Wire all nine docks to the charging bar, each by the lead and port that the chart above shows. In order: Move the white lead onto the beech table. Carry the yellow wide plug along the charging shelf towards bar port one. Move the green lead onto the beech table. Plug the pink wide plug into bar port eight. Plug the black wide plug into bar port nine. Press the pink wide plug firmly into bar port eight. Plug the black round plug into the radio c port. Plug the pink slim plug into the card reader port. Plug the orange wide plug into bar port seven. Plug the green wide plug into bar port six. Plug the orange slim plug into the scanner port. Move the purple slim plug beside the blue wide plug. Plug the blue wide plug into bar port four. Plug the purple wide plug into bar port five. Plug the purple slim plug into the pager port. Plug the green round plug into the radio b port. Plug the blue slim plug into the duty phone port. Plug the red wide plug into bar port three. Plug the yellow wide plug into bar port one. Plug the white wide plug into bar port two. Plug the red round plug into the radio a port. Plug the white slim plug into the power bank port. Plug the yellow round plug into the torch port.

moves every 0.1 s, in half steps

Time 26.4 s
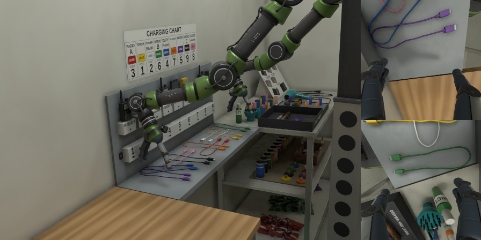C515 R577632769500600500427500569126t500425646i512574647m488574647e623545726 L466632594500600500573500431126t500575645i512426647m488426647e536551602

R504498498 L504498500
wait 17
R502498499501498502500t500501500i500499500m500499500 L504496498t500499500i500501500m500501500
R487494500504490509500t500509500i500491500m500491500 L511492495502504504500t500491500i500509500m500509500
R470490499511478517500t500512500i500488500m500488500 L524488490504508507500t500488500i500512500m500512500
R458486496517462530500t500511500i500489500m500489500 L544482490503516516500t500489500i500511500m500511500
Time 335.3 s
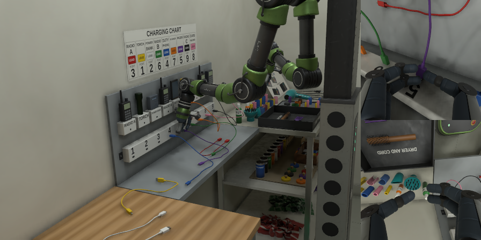C515 R612601774480597510451499413021t500481629i512519631m488519631e639572674 L495630686497588547454541421005t500512629i512487631m488494628e562568610

Li500509494
hold
L506498499
L517498492
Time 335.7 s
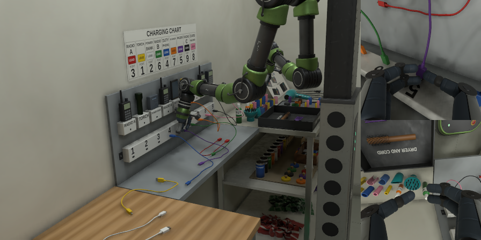C515 R612601774480597510451499413021t500481629i512519631m488519631e639572674 L495630686497588547454541421005t500512629i512487631m488494628e562568610

L532504479498502500500
L546512464496502501500t500497499
L555526450492506502500t500498500i500508495m500499501
L555546441488508502500t500499500i500506496m500498501
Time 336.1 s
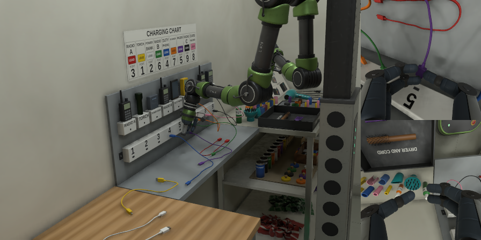C515 R612601774480597510451499413021t500481629i512519631m488519631e639572674 L502633681497589545452538421005t500513629i512487631m488494629e567570605

L544568446488508502500i500505497
L526582460490506502500m500498501
L510584478492504502500
L500574490t500496498i500504499
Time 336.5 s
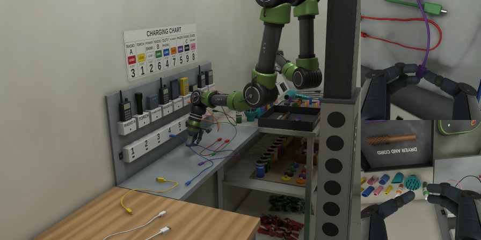C515 R612601774480597510451499413021t500481629i512519631m488519631e639572674 L507647674498592540449533421007t500513630i512486631m488492629e571571601

L498554498t500495497i500504498m500501499
L498536498t500495497i500505498
L498518498
Lt500498499m500500501
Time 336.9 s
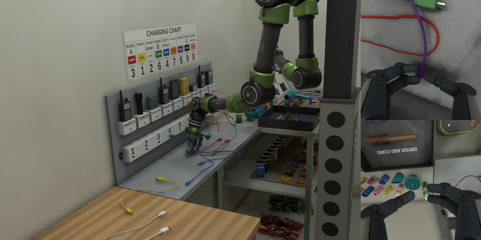C515 R612601774480597510451499413021t500481629i512519631m488519631e639572674 L506653674498592539449533421005t500511628i512486632m488492629e569570603

Lt500497499
Lt500496498i500506497m500501500
hold
Lt500497498i500505497
Lt500499499i500502499
